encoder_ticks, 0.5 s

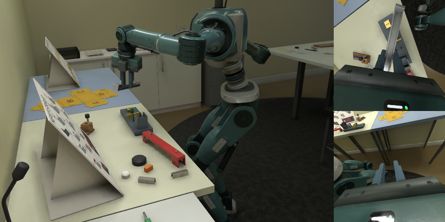R joints -57 2 83 122 -58 102 -82, 80 -400 125, 68 57 -47, 64 -77 0, 25. L joints 102 82 -96 119 -81 83 116, 389 332 176, 12 -19 -97, -97 17 -16, 21. Torso joints 364. Base. Camera 37 1472 524, 16 -92 -37, -99 -15 -4
1402,2073,2989,3438,1390,3207,1116,25,3214,2981,961,3398,1127,2992,3371,21,364,0,0,2048

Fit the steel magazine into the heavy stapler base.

1402,2073,2989,3438,1390,3207,1116,25,3157,3039,937,3428,1112,2889,3558,14,364,0,0,2048
